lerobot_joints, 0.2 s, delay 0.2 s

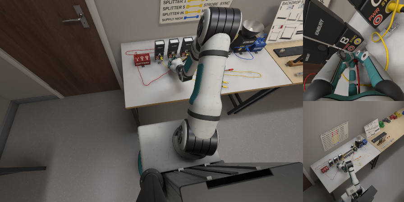R joints 17 45 122 -23 -55 -158, 680 -100 816, 92 6 -39, -39 26 -88, 6, tips 0 -4 143, 7 2 146, 11 9 144, -11 9 144, -7 2 145. Torso joints 614. Base. Camera 4 176 1539, 44 -7 -90, -17 -99 0
{"j1.pos": 16.5, "j2.pos": 45.3, "j3.pos": 122.0, "j4.pos": -22.6, "j5.pos": -55.4, "j6.pos": -158.5, "grip.pos": 4, "thumb_x.pos": 0.0, "thumb_y.pos": -3.5, "thumb_z.pos": 142.8, "index_x.pos": 7.4, "index_y.pos": 1.7, "index_z.pos": 145.5, "middle_x.pos": 11.4, "middle_y.pos": 9.3, "middle_z.pos": 143.6, "ring_x.pos": -11.4, "ring_y.pos": 8.9, "ring_z.pos": 144.0, "little_x.pos": -7.5, "little_y.pos": 1.5, "little_z.pos": 145.0, "t1.pos": 613.5, "forward.pos": 0.0, "left.pos": 0.0, "turn_left.pos": 0.0}

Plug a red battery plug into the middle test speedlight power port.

{"j1.pos": 16.5, "j2.pos": 45.3, "j3.pos": 122.0, "j4.pos": -22.6, "j5.pos": -55.4, "j6.pos": -158.4, "grip.pos": 7, "thumb_x.pos": 0.0, "thumb_y.pos": -6.8, "thumb_z.pos": 147.0, "index_x.pos": 7.3, "index_y.pos": -2.4, "index_z.pos": 146.5, "middle_x.pos": 11.4, "middle_y.pos": 15.5, "middle_z.pos": 146.6, "ring_x.pos": -8.6, "ring_y.pos": 11.2, "ring_z.pos": 147.1, "little_x.pos": -8.4, "little_y.pos": -2.7, "little_z.pos": 147.0, "t1.pos": 613.5, "forward.pos": 0.0, "left.pos": 0.1, "turn_left.pos": 0.0}
